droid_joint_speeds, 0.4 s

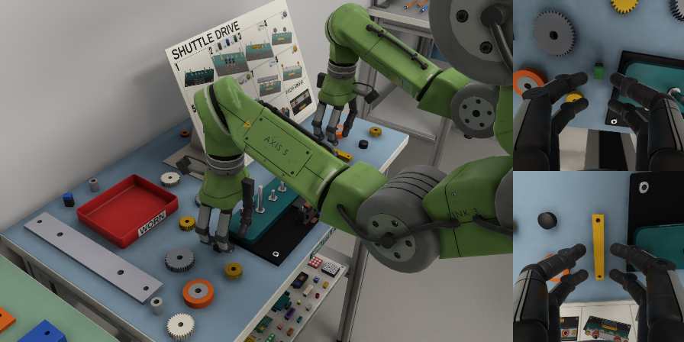R joints 9 -23 51 79 50 -136 -45, 427 -258 933, 0 -1 -100, 6 100 -1, 27, tips 18 -22 146, 18 22 146, -18 21 146, -18 -22 146. L joints -9 -32 69 63 43 -124 149, 425 145 928, 0 0 -100, 12 -99 0, 25, tips 18 21 146, 18 -21 146, -18 -21 146, -18 21 146. Torso joints 830. Base. Camera 35 637 1530, 45 -67 -59, -82 -57 2

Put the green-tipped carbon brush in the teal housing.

[0.00, 0.00, 0.00, 0.00, 0.00, 0.00, 0.00, 0.78, 0.000, 0.000, 0.000, 0.000, 0.000, 0.000, 0.000, 0.000, 0.000, 0.000, 0.000, 0.000, 0.01, 0.05, -0.10, -0.03, -0.08, 0.13, -0.08, 0.80, 0.000, 0.000, 0.000, 0.000, 0.000, 0.000, 0.000, 0.000, 0.000, 0.000, 0.000, 0.000, 0.000, 0.000, 0.000, 0.000]
